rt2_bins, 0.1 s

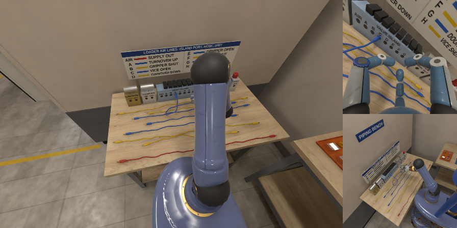R 565 -147 154, 91 14 -38, 19 -98 9, 24, tips 0 -20 132, 17 10 132, -17 10 132. Base. Head -12 52. Camera 14 137 711, 60 -13 -79, -21 -98 0

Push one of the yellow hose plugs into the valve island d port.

0 128 128 128 128 128 128 213 128 128 128 128 128 128 128 128 128 128 110 128 128 128
